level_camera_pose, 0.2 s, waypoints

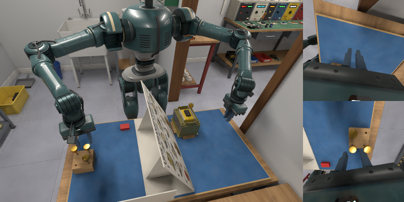R -249 557 367, 0 100 0, -89 0 -45, 37. L 414 589 553, 0 100 0, 20 0 -98, 13. Base. Camera 693, 3 66 75, 100 -4 0
R438639342500600500411500455037 L604647388500600500520500402013 B500500500

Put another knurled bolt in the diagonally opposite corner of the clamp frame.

R438640342 L603647388500600502520502402013
